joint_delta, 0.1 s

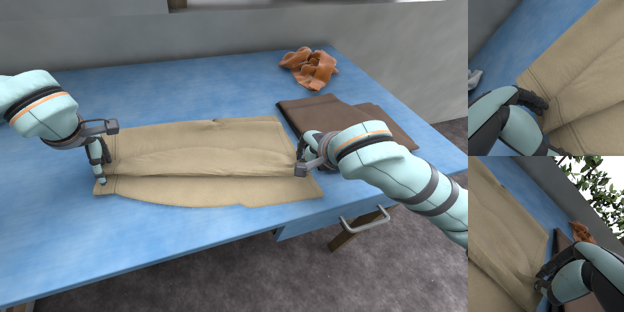R joints 40 59 -18 135 73 -118 101, 504 -254 841, 10 -2 -99, 98 -15 11, 0, tips 13 36 102, 17 48 105, 1 47 104. L joints 121 64 -110 108 -114 69 -118, 549 177 836, -31 -6 -95, -93 -18 32, 67, tips 12 0 104, 18 -79 105, 3 -79 105. Torso joints 133. Base. Head -11 34. Camera 224 -18 1233, 62 -16 -77, -19 -98 6

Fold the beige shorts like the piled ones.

R511509506502525489509500t506533478i498473485m503488494 L498499500499499499501499t500499500i500500500m500500500 B500500500 E501500
